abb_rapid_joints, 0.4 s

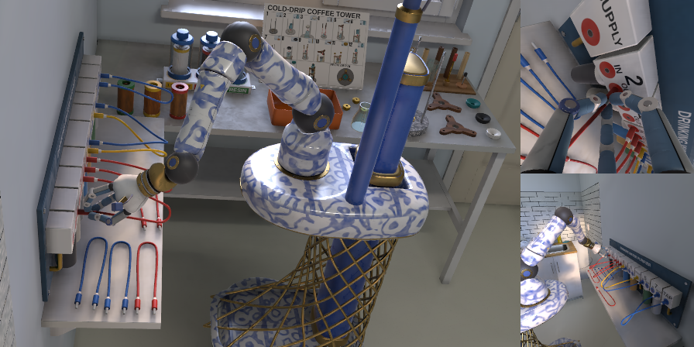R joints -17 42 34 101 -99 53 169, 610 287 193, 77 -11 -63, 31 -80 52, 6, tips 0 -10 146, 11 6 144, -11 5 148. Torso joints 564. Base. Camera 508 1518 1253, -17 -79 -59, -98 11 14
MoveAbsJ [-16.5,42.2,33.5,101.0,-98.7,53.2,168.5], vmax, fine, tool0;
g_MoveTo 6.4;
Set_thumb [0.0,-9.5,146.3];
Set_index [10.5,6.3,143.7];
Set_middle [-10.5,5.3,147.6];
Set_torso [563.5];
Set_base [0.0,0.0,0.0];

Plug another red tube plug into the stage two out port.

MoveAbsJ [-16.2,42.5,33.8,100.6,-96.8,53.0,166.8], vmax, fine, tool0;
g_MoveTo 24.8;
Set_thumb [0.0,-20.8,146.9];
Set_index [17.8,10.8,146.9];
Set_middle [-17.5,10.0,146.1];
Set_base [0.0,-0.1,0.0];
